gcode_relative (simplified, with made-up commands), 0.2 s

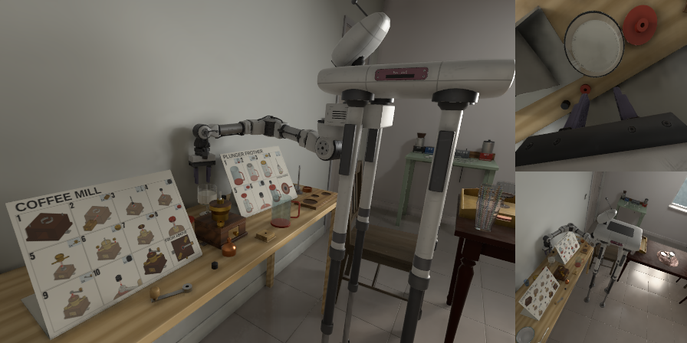R 733 265 139, 1 0 -100, 35 94 0, 44. Base. Camera -182 1087 490, 57 -78 -24, -80 -60 3

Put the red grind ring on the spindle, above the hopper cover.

G91 G1 X1.0 Y-17.7 Z-29.3 A0.0 B0.2 C0.3 S47.4
